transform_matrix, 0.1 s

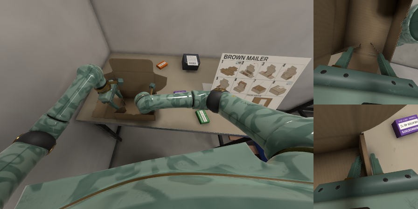R 474 -70 809, 47 -32 -82, -22 -94 24, 26. L 484 145 862, -3 -22 -97, -97 22 -2, 66. Base. Camera 131 -12 1360, 51 -9 -85, -17 -98 0
right matrix: 0.856 -0.218 0.469 0.474 -0.065 -0.945 -0.321 -0.070 0.513 0.245 -0.823 0.809; gripper: 0.026
left matrix: -0.223 -0.974 -0.034 0.484 -0.949 0.225 -0.223 0.145 0.225 -0.017 -0.974 0.862; gripper: 0.066
base: 0.000 0.000 0.000

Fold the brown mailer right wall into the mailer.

right matrix: 0.855 -0.224 0.468 0.474 -0.067 -0.942 -0.328 -0.072 0.515 0.249 -0.820 0.791
left matrix: -0.224 -0.974 -0.035 0.484 -0.949 0.226 -0.219 0.145 0.221 -0.016 -0.975 0.855; gripper: 0.067
base: 0.000 0.000 0.001
